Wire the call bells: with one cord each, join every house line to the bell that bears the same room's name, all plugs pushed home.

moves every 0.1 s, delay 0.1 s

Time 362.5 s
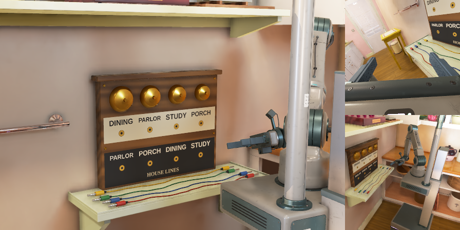C510 R546593648404507471475531592110e612502661

hold
B495500500
B482500500
B466500500
B455500500
B452500500
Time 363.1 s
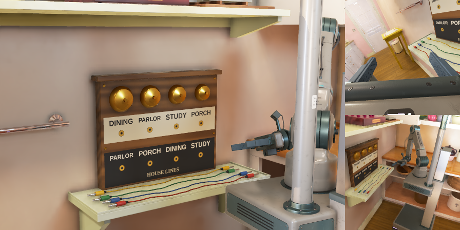C510 R551593637404507471475531592110e618502650

B458500500
B472500500
hold
hold
hold
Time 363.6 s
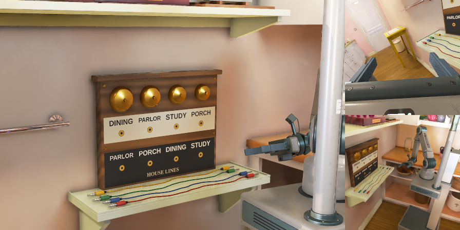C510 R557593626404507472475531592110e624502638

hold
hold
hold
hold
hold
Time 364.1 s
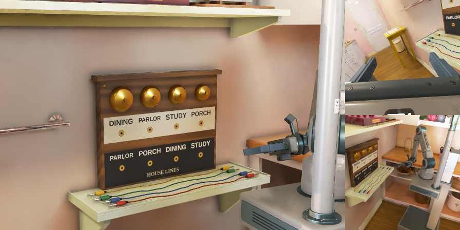C510 R557593626404507471475531592110e623502639

R490500503502500498460
R479501507505501496460
R465502511508501493460
R455502515509502490460
R447502518511503488474
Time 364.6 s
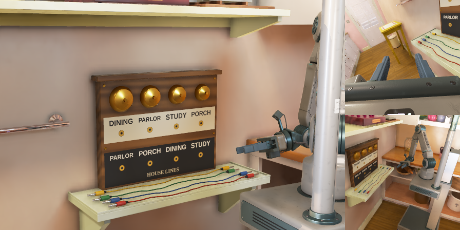C510 R546593630405517473478525594038e617498637

R443503520512503487500
R442503521512504486500
R443503520512505486500
R446502519511505487500
R451501518509505488500
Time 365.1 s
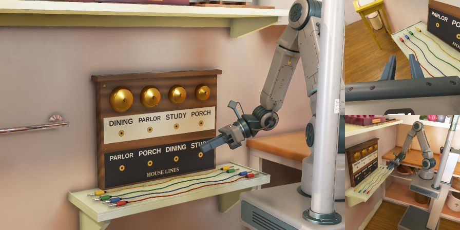C510 R515595640411544485488508599026e597489627

R463501514507505491500
R475501509505504494500
R488500505503502496500
hold
hold
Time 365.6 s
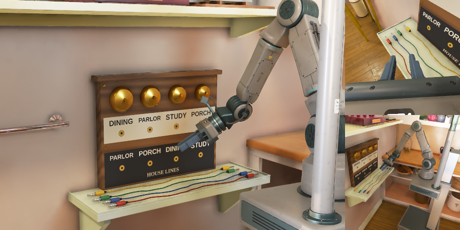C510 R500595645417556494494500600026e587488623

hold
hold
hold
R492504497500497500516
R483509493500495500500
R471514488500492499500
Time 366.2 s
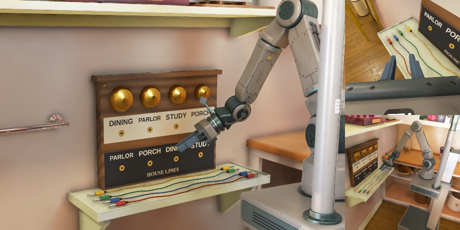C510 R498596644417556492491500600040e587488623

R462517483500488498500
R455521480501486498500
R452523479501485499500
R452523479500485499500
R454524480500486499500
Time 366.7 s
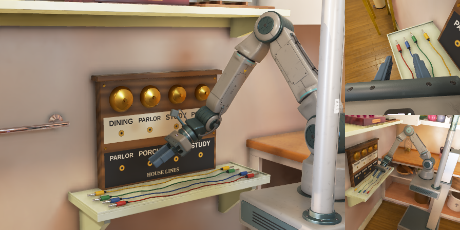C510 R476607635423558473468500595042e573500634

R461529482501490499500
R471533486501495499500
R482528491
R489519495
R495509498500500501500
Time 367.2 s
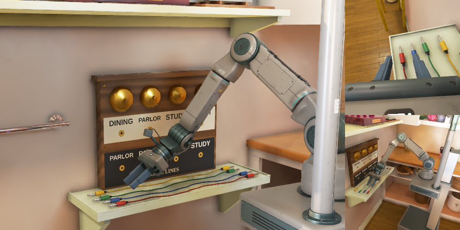C510 R459622627428559464456500590042e555517640

hold
R501500500
hold
R500501500500500500484
R497507498500497500500
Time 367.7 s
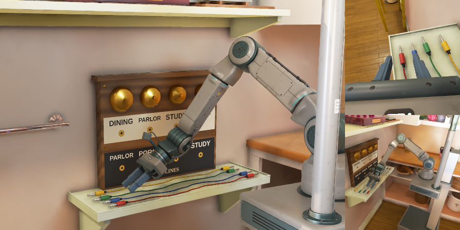C510 R458623627428559464456500590041e554519641

R494514496500494499500
R492519494500493499500
R492521493500494500500
R492518494
R493514496500499500500
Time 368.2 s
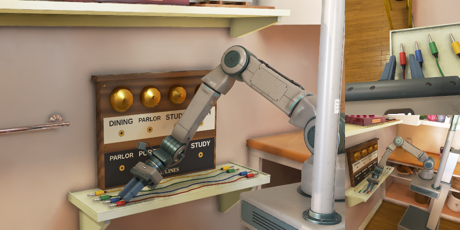C510 R455632624432559457447500585026e548526641

R497507497
R499502499
hold
R500500500500500500474
hold
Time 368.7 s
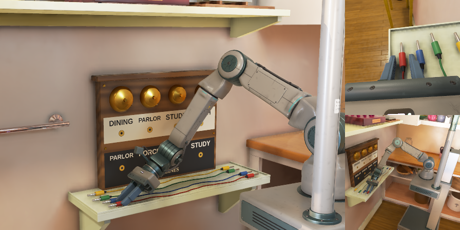C510 R453635623432559457447501585026e546530642

hold
hold
hold
hold
R502490500500504500500
R504479500500509500500
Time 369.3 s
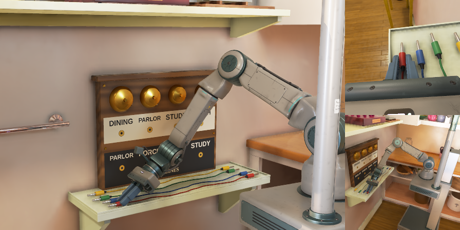C510 R453635623432559457448501585013e546530642

R505467502500515500500
R507462504500519500500e523465493
R509463509500522500500e511455471
R510466514500524500500e501452455
R512474523500527500500
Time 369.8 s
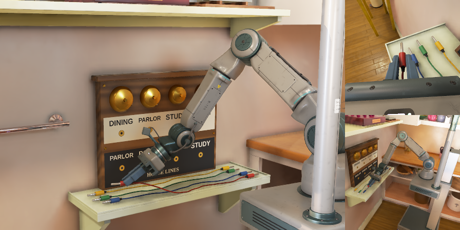C510 R457617626422559482478501597013e555513637

R517484531500528500500
R520494537500529500500
R522502539501529500500e484489465
R520507536501525499500e475496460
R517508531500521499500e466502450
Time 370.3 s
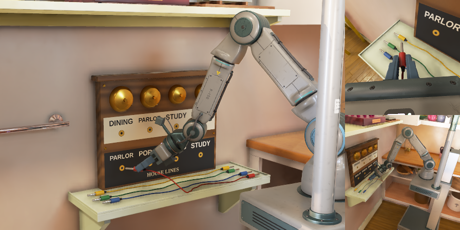C510 R468612643423559522528501596013e551499616

R515508527500518500500e460509442
R516508527501518500500e456519436
R517508530501520500500e454531433
R518508532501522500500e456541435
R518507534501523500500e461547444
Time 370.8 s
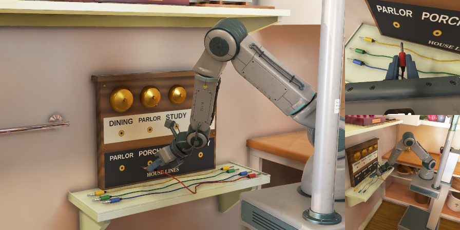C510 R477616659435560547559501581013e531506587

R519506536501523500500e468548456
R513505532501520500500e478540473
R502504524501515500500e486528487
R497502514500508500500e492516495
R498501505500503500500e497507498
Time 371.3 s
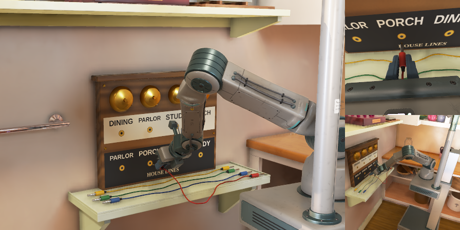C510 R483619674455560566583500556013e517526569

Re500501500
hold
hold
hold
hold
R496501505e497506502
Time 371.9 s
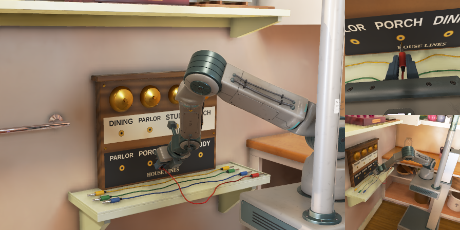C510 R482619674455559567583500555013e516527568

R493501510500500501500e495510503
R491501512e494512504
R492500513e494512504
R491499515e495512506
R490500517e495512509
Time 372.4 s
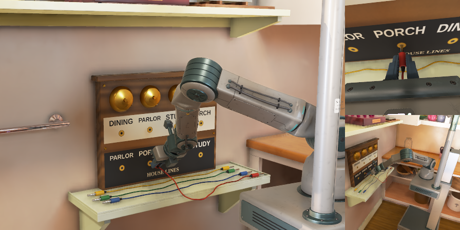C510 R478619680455559567583501556013e514532570

R489500517e496509511
R488499518e498504514
R490499515e498505510
R494499509e498506503
R498499504e497507496
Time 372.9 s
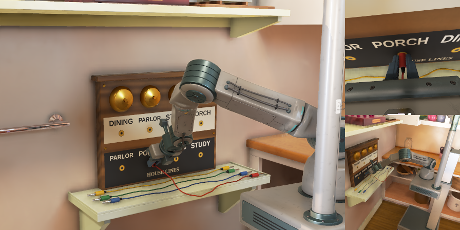C510 R475620684456561566583501556013e513534575

R502499499e497507490
R503499498e498506491
R502499498e499504494
Re499502496
hold
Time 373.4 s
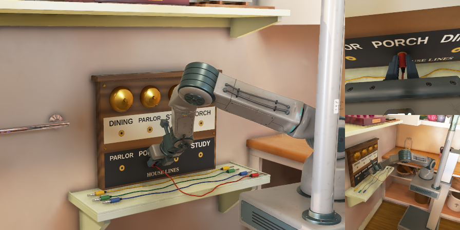C510 R476620684455560566583501556013e513535573

R503499499500501500517
hold
hold
hold
hold
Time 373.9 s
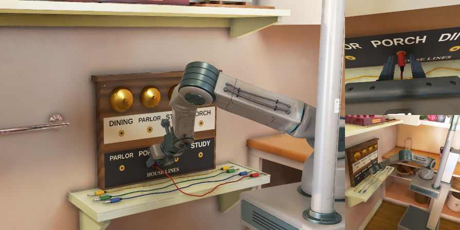C510 R476619683455560567583501555030e513535573

hold
R504493495
R510486488500501500500
R523483481500507500500e507491470
R535486479500513500500e505501458
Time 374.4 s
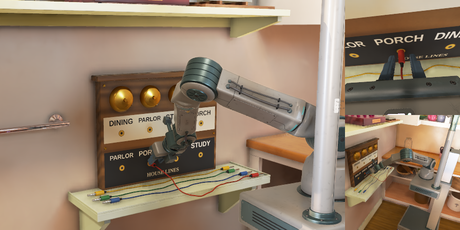C510 R479615680456559567584502554030e514532570

R547495488500520499500e502510463
R555503502500526500500e499513479
R559507514500528500500e497510497
R559508520500528500500e497500515
R558508524499527500500e497493530
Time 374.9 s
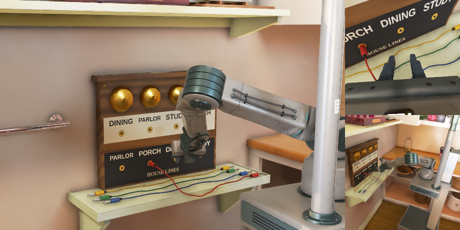C510 R506615679487560579599501515030e515535556

R556509526499527500500
R555508527500526499500
R555508526500526499500
R555508526499526500500
R554509525499526500500e513487560
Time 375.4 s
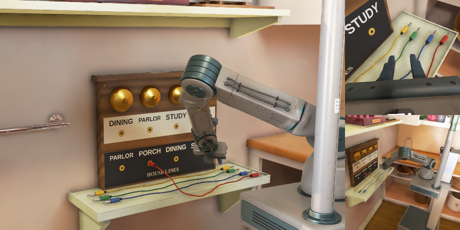C510 R537620693527561575594501466030e515530577

R551509523500524500500e514493556
R545510520500520500500e514498550
R531513515500512500500e509503537
R516515510500505500500e503509522
R506510504e499508508
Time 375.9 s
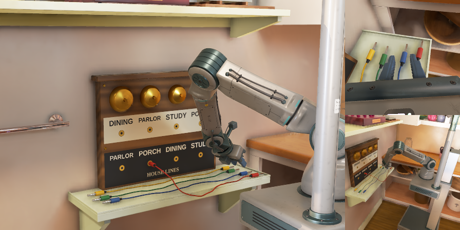C510 R560626704550561561577501436030e521528605

Re499503502
hold
hold
R502508504
R506516508499500501500
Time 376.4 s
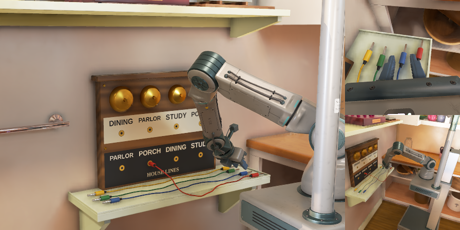C510 R560628704551561561576501436030e521530607

R508519509
R507516507
R503510504
hold
hold
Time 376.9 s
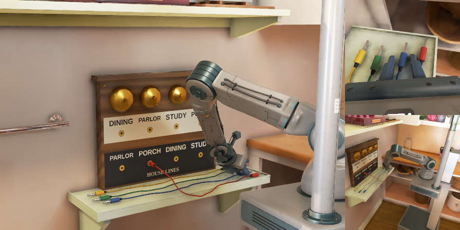C510 R563635708550562560576501435030e520537612

R500500500500500500470
hold
hold
hold
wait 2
R500491498500496500500
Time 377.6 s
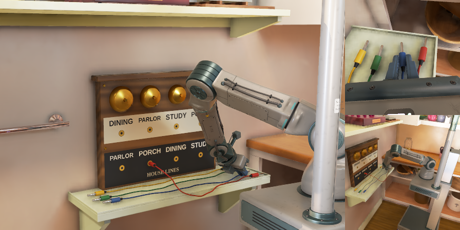C510 R563635708550562560576501435013e520537612

R499480496500491500500
R497467493500486500500
R493460493500481500500
R484457492500477500500
R474461490500475500500e489505453
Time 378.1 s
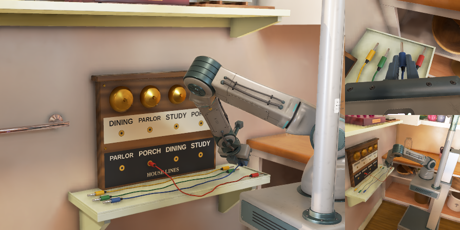C510 R561621705534562571590501456013e516533594

R463475487500473500500e487517456
R454490485500472500500
R447502484501472500500
R445510482501473500500
R444513482500473501500e492535476
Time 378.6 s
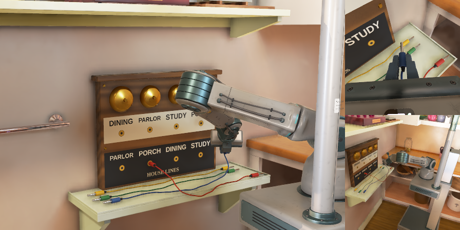C510 R537613697495562579600501505013e509546574

R444514482500473501500
R447513483500475501500
R452510485500478501500e498516493
R466507495500483500500e498513503
R480504505500488500500e498507512
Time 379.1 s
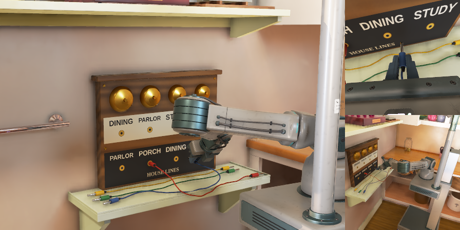C510 R511618689463561570589501546013e508556568

R491502507499494500500e499503512
Re500500506
hold
hold
hold
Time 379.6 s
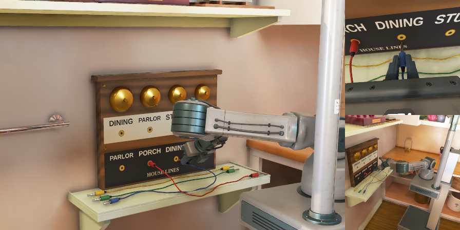C510 R506619690456562565583501555013e507558571

hold
R497500505500499500500
R494500511
R492501513
R492500512
R490500514e500502512
